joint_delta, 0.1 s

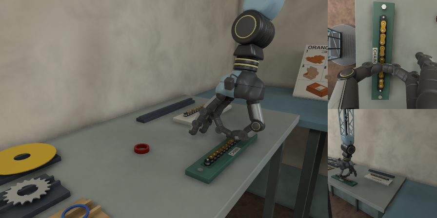R joints 34 40 25 137 -10 10 -8, 482 -22 899, 1 24 -97, 100 5 2, 0, tips 0 -11 157, 30 97 175, 0 7 159, -30 98 175. Torso joints 605. Camera 221 524 1159, 65 -70 -30, -74 -68 0

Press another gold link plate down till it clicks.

R487502498503504491507500t500505497i500498501m500489494r500498501
